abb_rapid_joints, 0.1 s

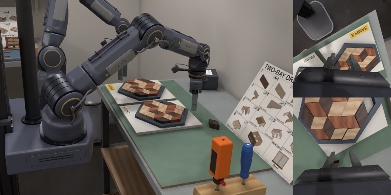R joints -17 60 0 60 -21 68 54, 598 -47 76, -1 0 -100, 45 89 -1, 46. L joints 4 15 -1 116 -26 50 -21, 383 268 114, -1 0 -100, 56 83 0, 46. Torso joints 542. Base. Camera -65 -1374 707, 30 87 -38, 95 -32 3
T_ROB_R: MoveAbsJ [-17.2,60.1,0.5,60.3,-21.3,67.6,53.6], vmax, fine, tool0;
T_ROB_R: g_MoveTo 46.3;
T_ROB_L: MoveAbsJ [3.8,15.0,-0.9,116.1,-26.0,50.4,-21.5], vmax, fine, tool0;
T_ROB_L: g_MoveTo 46.3;
Set_torso [541.7];
Set_base [0.0,0.0,0.0];

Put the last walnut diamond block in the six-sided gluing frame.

T_ROB_R: MoveAbsJ [-13.9,61.2,-1.6,55.5,-19.7,69.0,56.5], vmax, fine, tool0;
Set_base [-0.1,0.0,0.0];
